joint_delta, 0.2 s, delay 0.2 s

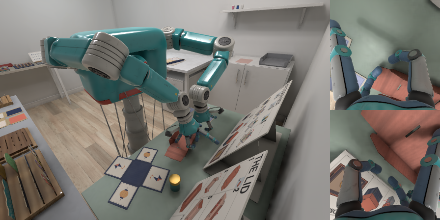R joints 99 11 -117 84 74 -38 -2, 464 44 37, 32 18 -93, -35 93 6, 22, tips 0 -18 111, 96 0 108, 0 17 111, -96 0 108. L joints 77 38 -99 102 73 -74 -101, 404 178 16, 3 21 -98, 100 -9 1, 22, tips 0 17 111, 94 0 110, 0 -18 111, -96 0 108. Torso joints 458. Base. Camera 760 -350 508, -67 53 -52, 65 76 -5

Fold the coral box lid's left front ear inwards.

R515532539478656440337501t500500500i502500498m500500500r499500500 L500476486481498479505501t500501501i502500498m500500500r513500510 B500500500
